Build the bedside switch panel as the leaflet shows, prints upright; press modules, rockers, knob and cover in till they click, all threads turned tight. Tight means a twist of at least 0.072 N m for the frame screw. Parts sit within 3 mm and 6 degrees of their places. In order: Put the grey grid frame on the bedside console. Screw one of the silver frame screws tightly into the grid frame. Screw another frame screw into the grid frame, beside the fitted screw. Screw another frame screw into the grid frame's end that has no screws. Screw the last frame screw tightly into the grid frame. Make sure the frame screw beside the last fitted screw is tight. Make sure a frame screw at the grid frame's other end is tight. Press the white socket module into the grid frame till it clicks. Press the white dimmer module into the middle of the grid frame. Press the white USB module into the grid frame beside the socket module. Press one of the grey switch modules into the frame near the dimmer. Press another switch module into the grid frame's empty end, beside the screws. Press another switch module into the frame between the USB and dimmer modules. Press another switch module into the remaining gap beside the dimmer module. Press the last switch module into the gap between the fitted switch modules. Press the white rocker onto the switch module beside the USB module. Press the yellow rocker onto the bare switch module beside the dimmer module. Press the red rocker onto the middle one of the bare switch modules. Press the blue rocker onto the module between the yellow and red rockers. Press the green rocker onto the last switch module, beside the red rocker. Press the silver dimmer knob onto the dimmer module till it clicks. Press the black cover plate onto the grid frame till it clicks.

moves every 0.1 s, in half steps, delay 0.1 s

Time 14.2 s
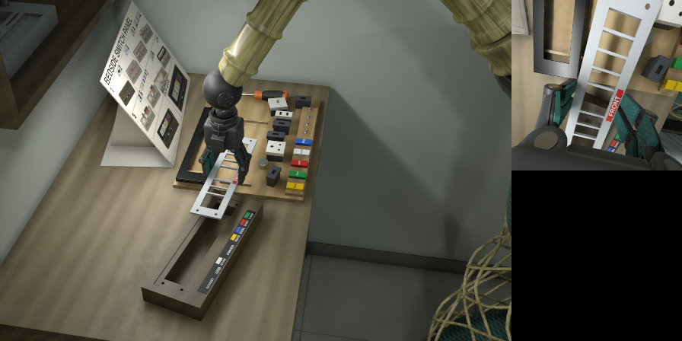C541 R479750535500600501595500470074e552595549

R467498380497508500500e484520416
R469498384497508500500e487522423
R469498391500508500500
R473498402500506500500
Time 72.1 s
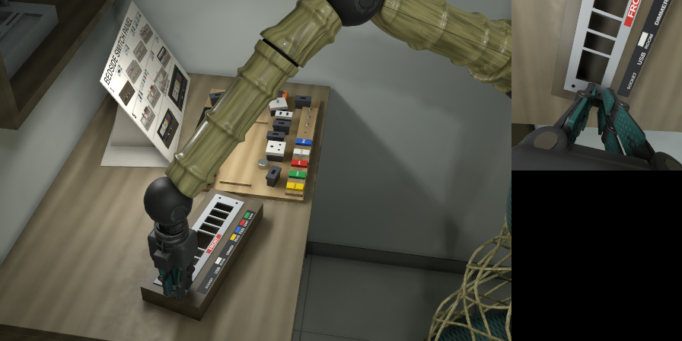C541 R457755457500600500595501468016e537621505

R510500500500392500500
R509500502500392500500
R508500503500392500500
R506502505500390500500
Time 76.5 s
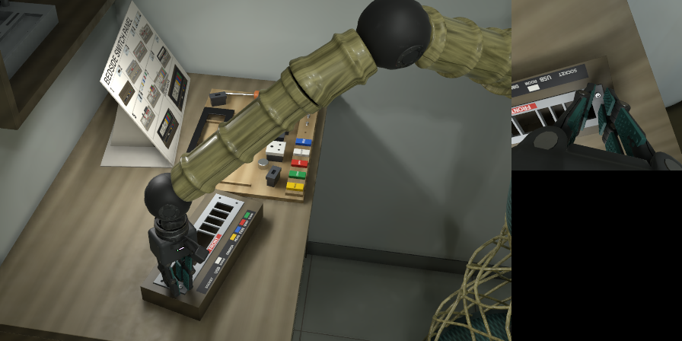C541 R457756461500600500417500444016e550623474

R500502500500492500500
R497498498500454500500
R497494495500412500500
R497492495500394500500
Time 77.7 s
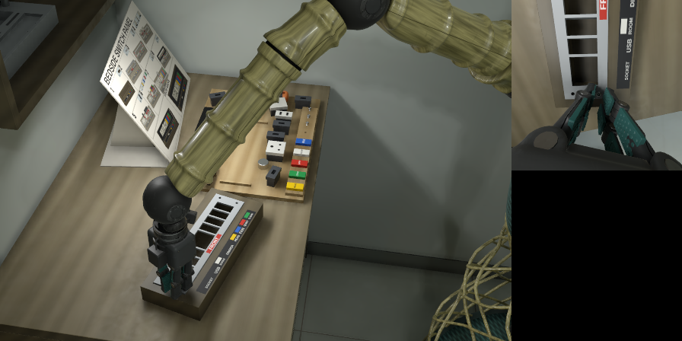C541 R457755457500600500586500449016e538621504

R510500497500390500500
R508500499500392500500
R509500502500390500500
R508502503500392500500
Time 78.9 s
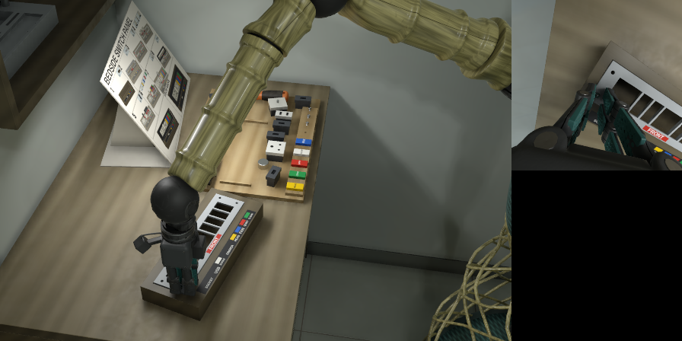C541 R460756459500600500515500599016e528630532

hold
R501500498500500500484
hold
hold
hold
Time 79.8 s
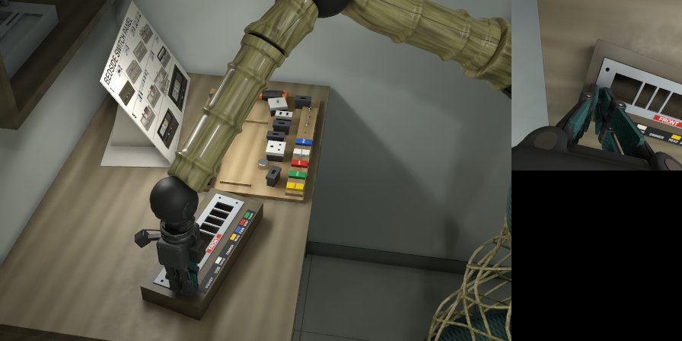C541 R460756458501600499548500588008e529629529

R495506493500608500500e516482447
R492506497500610500500e516484447
R492506497500610500500e519486444
R493506499503610500500
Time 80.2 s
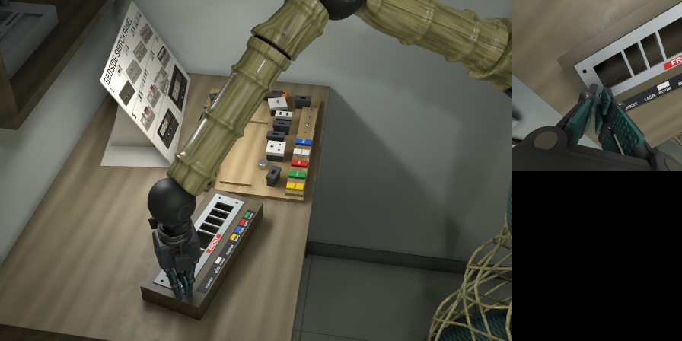C541 R458756457500600499599500514008e533624515

R492506501503610500500
R493506502500612500500
R495506503500610500500
R495506506500610500500
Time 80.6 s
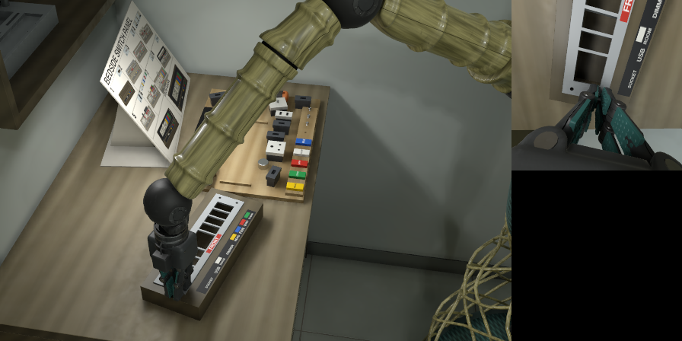C541 R457756457500600499583499444008e537622505

R495506506502610501500
R498506506503610500500
R499506507500612500500
R501506508500612500500
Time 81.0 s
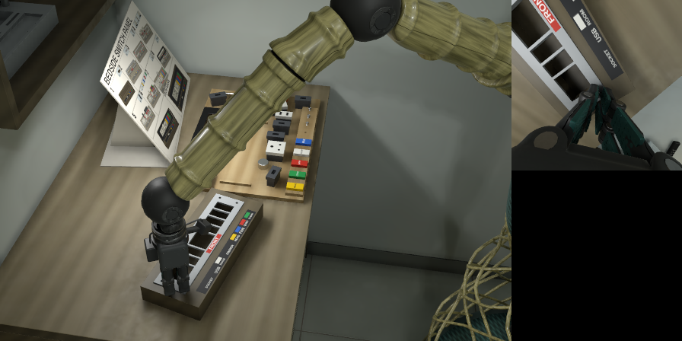C541 R456756459500600500514500401008e542621493

R504506508501610498500
R505506507503610500500
R506506505503598500500
R506506502500576500500
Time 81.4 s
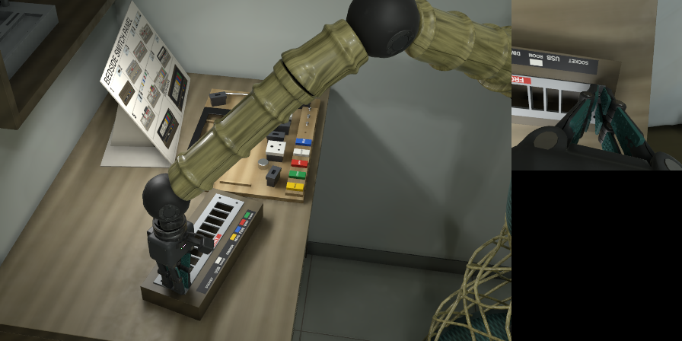C541 R456756461500600500431500427008e548623478

R504506501500550500500
hold
hold
hold
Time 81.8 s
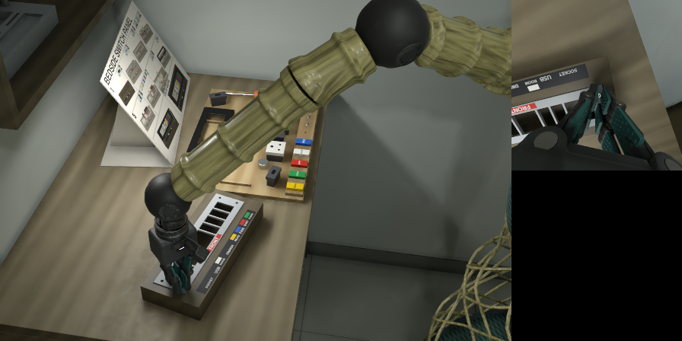C541 R457756461500600500417500444008e550623475

R501506498500500500514
hold
hold
hold
R503500500
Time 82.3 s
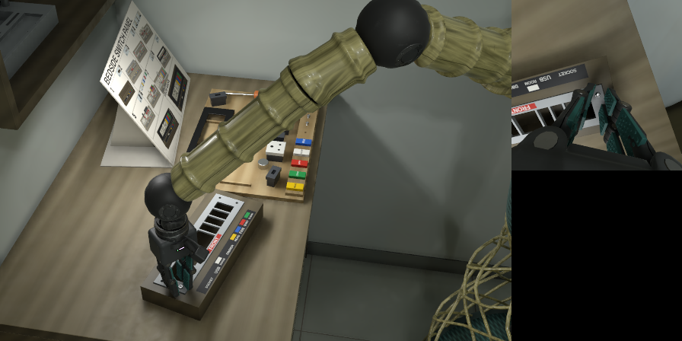C541 R456756461500600500417500444021e550623475

R503486500
R505472507
R513464523500496500500
R524472547500492500500
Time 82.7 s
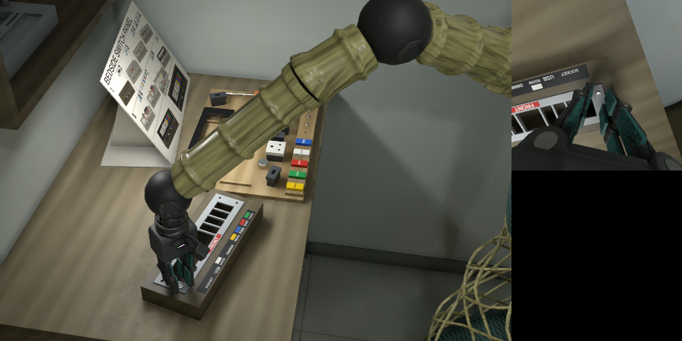C541 R457752462500600500417500444022e552619477

R534486570501490498500
R545496589501486498500
R554500603500484500500
R559500613500482500500
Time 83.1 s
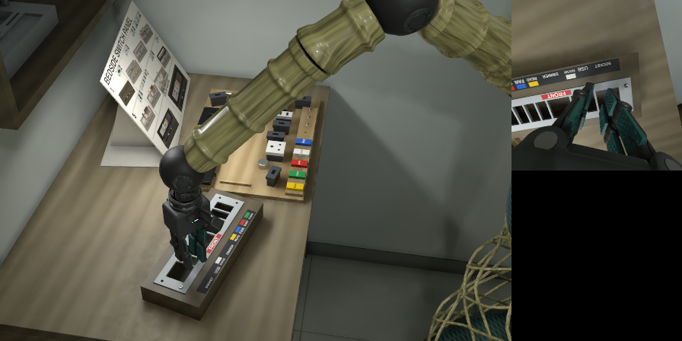C541 R464750476500600500422500438022e554611483

R559500613500482500500
R557500609501482498500
R559500610501482498500
R559498613501484498500
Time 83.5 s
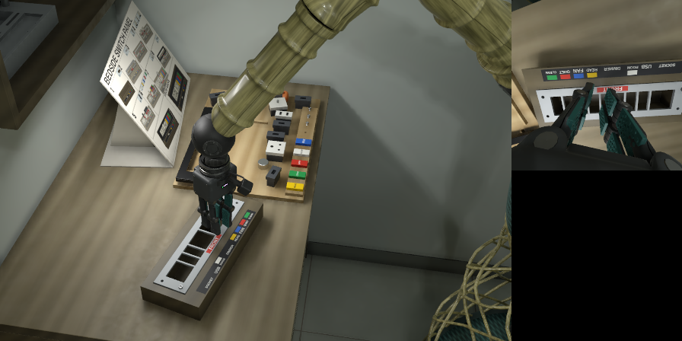C541 R479750503499600500432500426022e555597506

R559498613501484498500
R557500611501482498500
R557500611501482498500
R556500613501484498500
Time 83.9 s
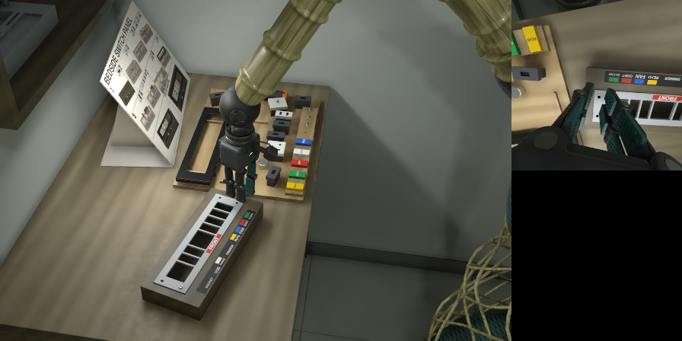C541 R491750525500600500441499419022e557591521

R556500613503484500500
R558500614503482500500
R557498611501482498500
R557498611501482498500
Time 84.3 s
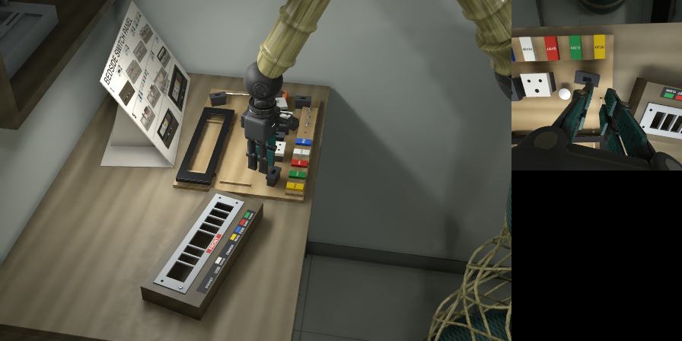C541 R505750553500600500454500411022e562585547

R558500614503484500500
R559500613503484500500
R557498611500482500500
R556498613501482498500
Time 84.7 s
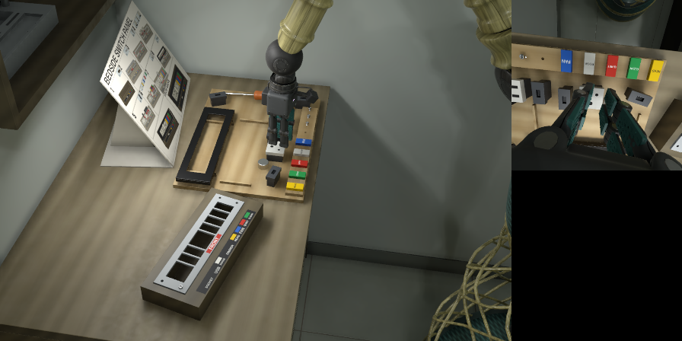C541 R517750574500600500465500406022e568583563

R554500609503484500500
R548500594503486500500
R539498574503488500500
R526504554503492500500
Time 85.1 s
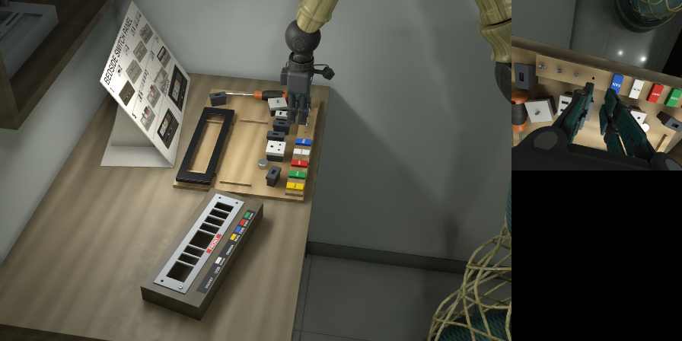C541 R529750597500600499477499403022e577583583

R516516535
R506518518503498500500
R501514506
R500506500
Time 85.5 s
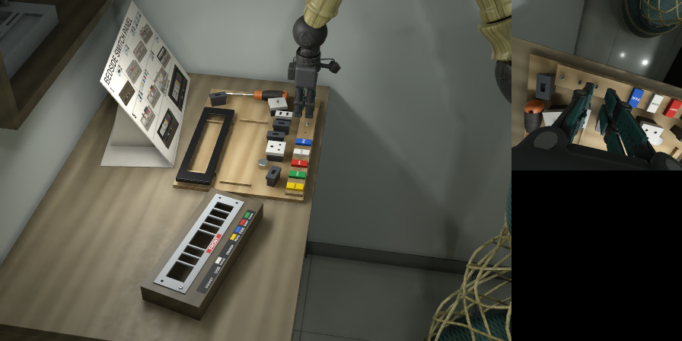C541 R533753606500600500481500402022e579585589

hold
hold
R502518501
R504536501501500498500
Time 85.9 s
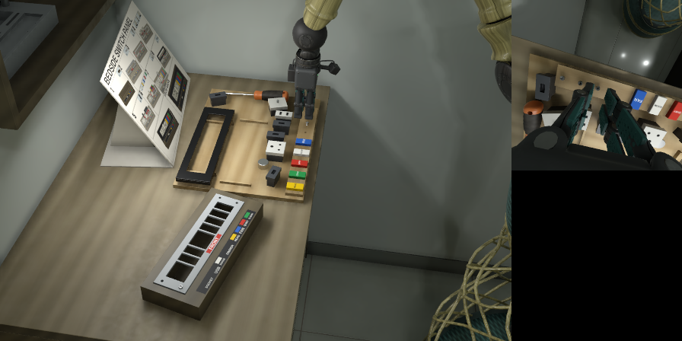C541 R533754606500600500482500402022e578585589

R502536501
R502524501
R503514500
R501510498
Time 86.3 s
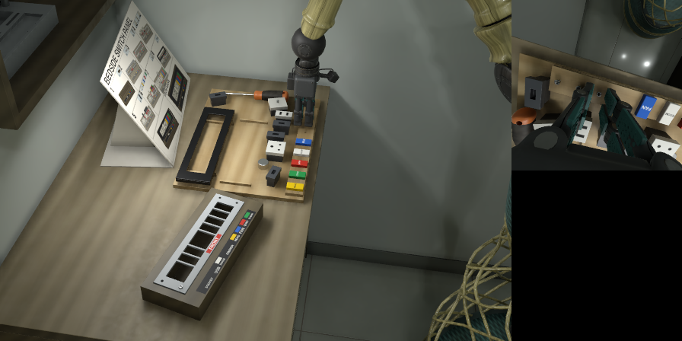C541 R533761606501600501482501402022e572590590

R500506497
R498504499
hold
hold
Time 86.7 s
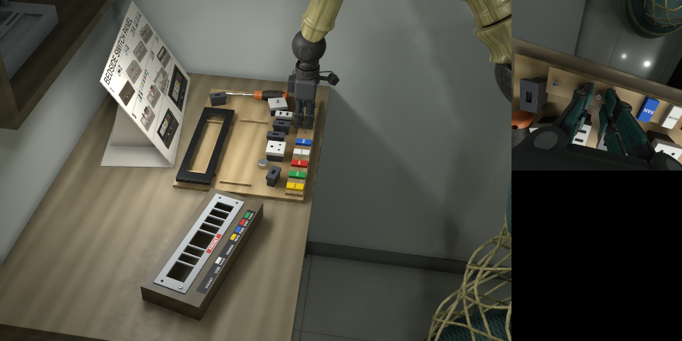C541 R533762606500600501482501402022e571591590

R500500497
R500498497500502500500
R500498497
hold
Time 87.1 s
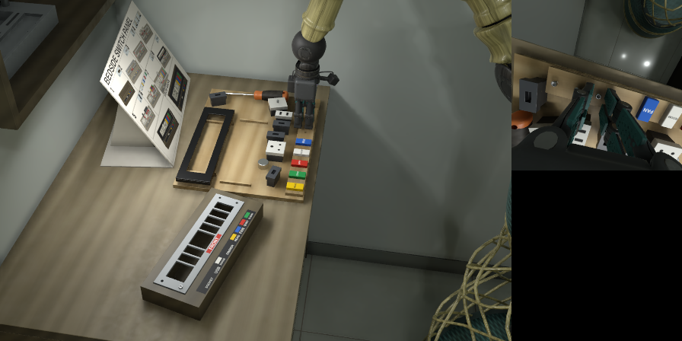C541 R533762606501600501481501402022e571591590

hold
R501498498500500500478
hold
hold
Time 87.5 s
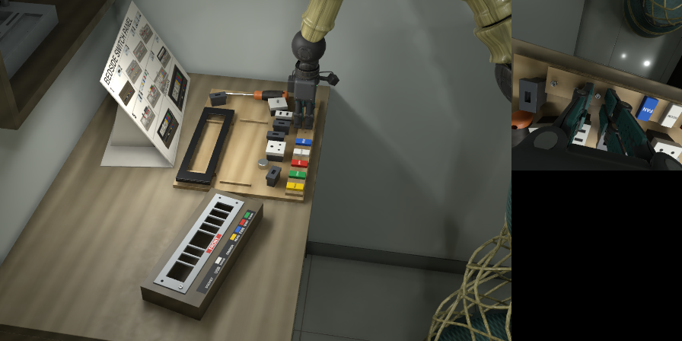C541 R533762606501600501481501402021e571591590

hold
R500498500
R500490500
R500480500
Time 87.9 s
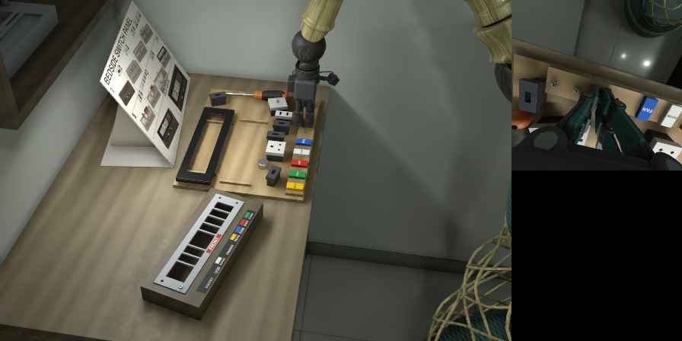C541 R533762606501600501481501402008e571591590

R501464498
R501454496500498500500
R492448484500490500500
R484450469500480500500
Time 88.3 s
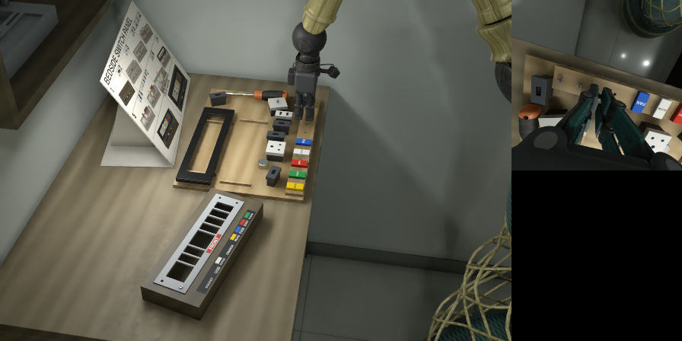C541 R533754605500600501482501402008e578584587

R471468446498468499500
R459490427498458499500
R448500414500448500500
R443500401500440500500
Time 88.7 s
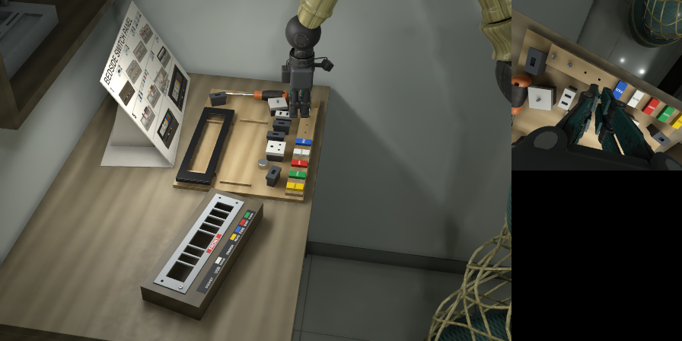C541 R527748595501600500504500400008e578582583

R442498396499436502500
R442498396499438502500
R442500396499438502500
R440500395499436502500e469522491
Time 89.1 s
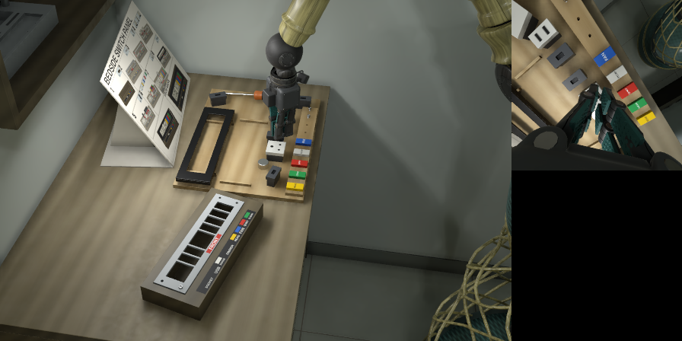C541 R514748573501600501549501413008e571584575

R440498395499436502500e467526494
R442498399497438500500e463528492
R441498397497438500500e460532489
R441500397499438502500e459534491
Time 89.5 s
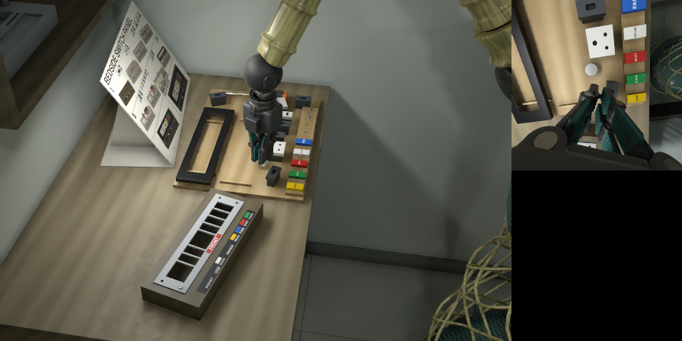C541 R501748550501600501584500446008e563590571

R442500399499438502500e457538489
R442498396497438500500e456542485
R442498396497438500500e455544483
R441500397499436502500e453546478
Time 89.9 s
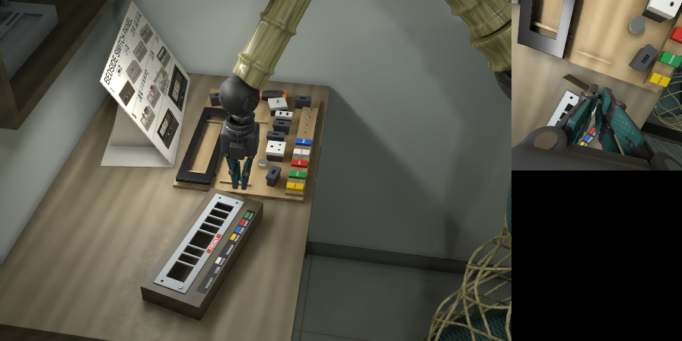C541 R488748527501600501600499491008e553598567

R441500397499436502500e451550474
R442500399499438502500e454552471
R441500397499438502500
R442500396499438502500
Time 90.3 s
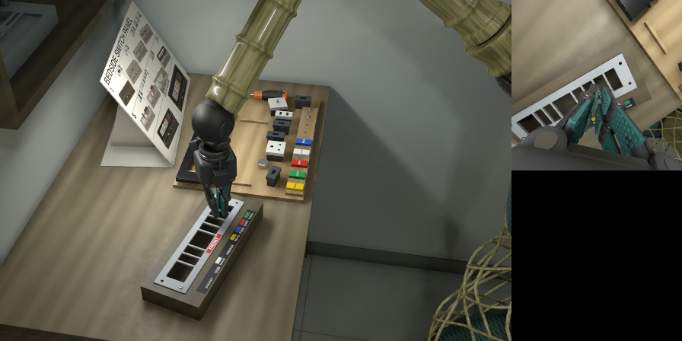C541 R473748502500600501590499544008e540612559

R442498396499438502500
R441498397497438500500
R443500401497440500500
R448502408499442502500
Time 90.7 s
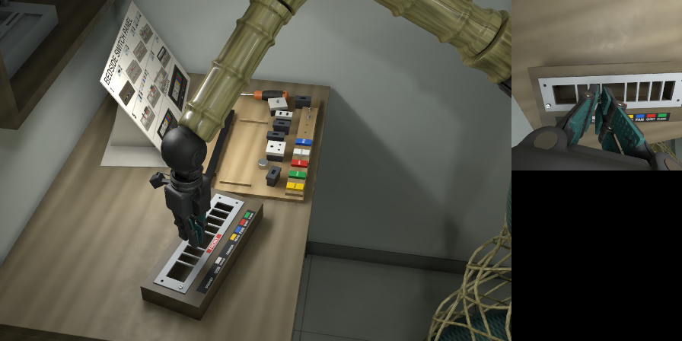C541 R460748480501600500560499580008e531625548

R457500425499454502500
R469498442499466502500
R480500464499478502500
R489502481499488502500
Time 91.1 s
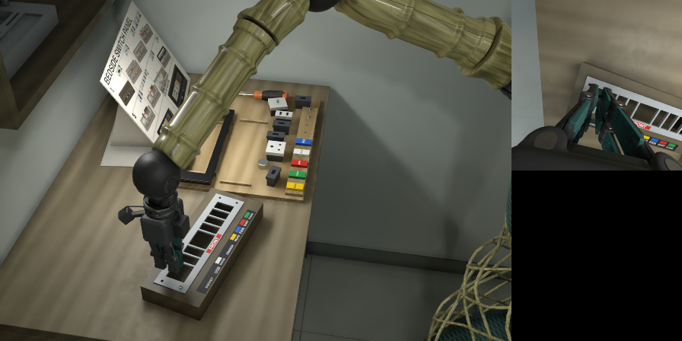C541 R452748466501600500533500594008e527632540

R495510493
R500520500
R502520501
R500512500
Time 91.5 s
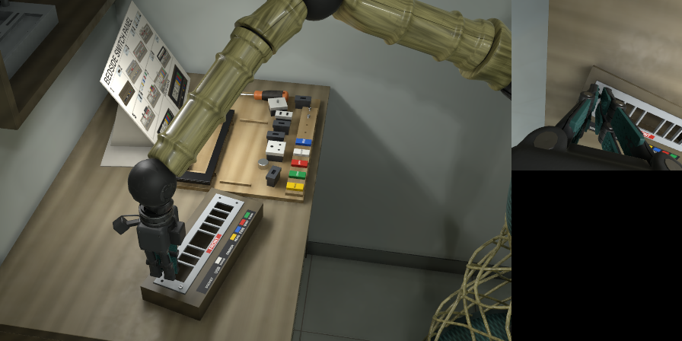C541 R450751463500600500528500596008e525636537

hold
R501500498
hold
hold
R500502500502500501500
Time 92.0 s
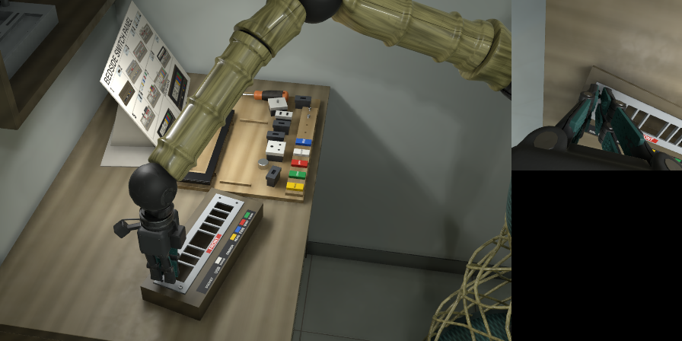C541 R450752463500600500528500596008e525636537

R501504498
hold
R501502498
hold
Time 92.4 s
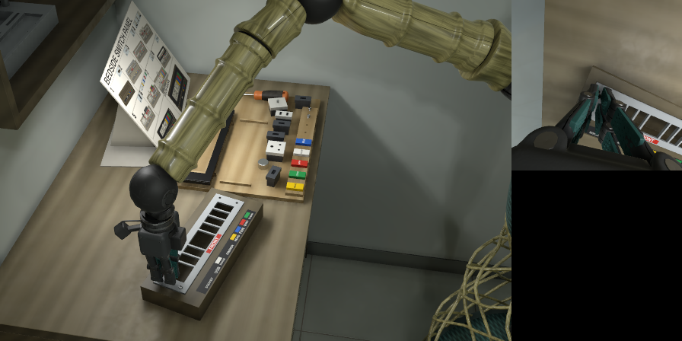C541 R450753463500600500528500596008e525636536

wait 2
R500500500
R500504500
R500506500
R500504500
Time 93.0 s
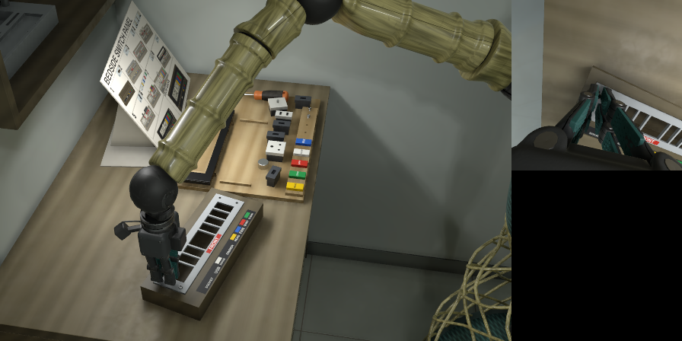C541 R450754463500600500528500596008e525637536

R500504500
R502506501
R501508498
R501506498
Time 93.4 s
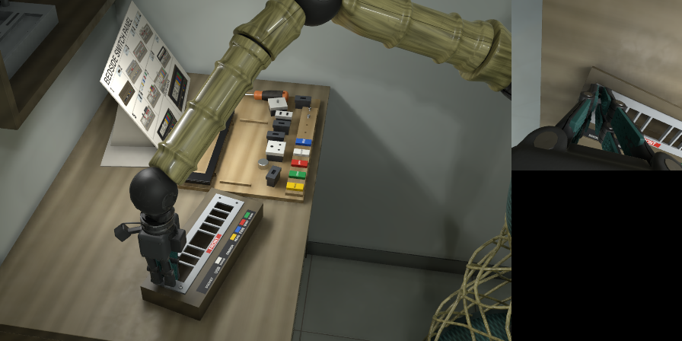C541 R450755463500600500528500596008e525637536

hold
hold
R500500500
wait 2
R501502498
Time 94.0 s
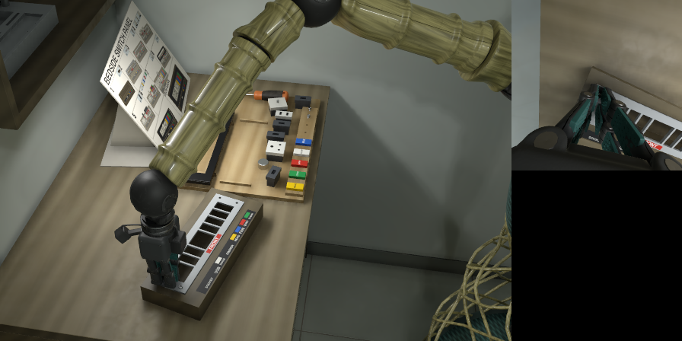C541 R450756463500600500528500596008e525638536

R501504498500506500500
R500504497500544500500e500498487
R497502495500584500500
R495502493499604502500
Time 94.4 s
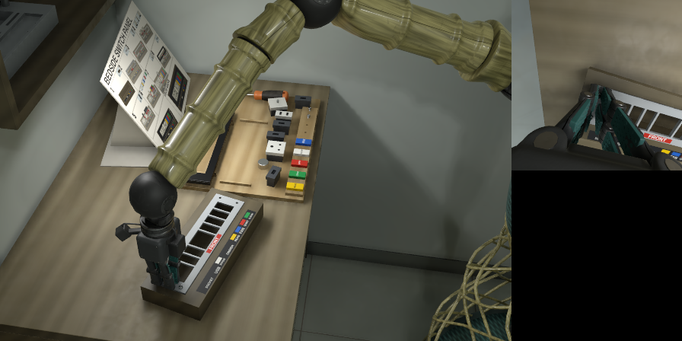C541 R450756463500600500549499587008e525638535

R493502492499608502500
R491502495500608500500
R491502498499608502500
R491502498499606502500
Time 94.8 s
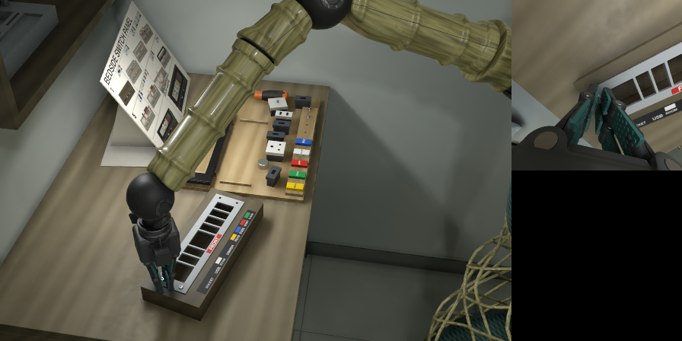C541 R448756461500600500597500525008e527633525

R492502501500604500500e511490460
R492502501499606502500
R492502504499606502500
R493504505500608500500
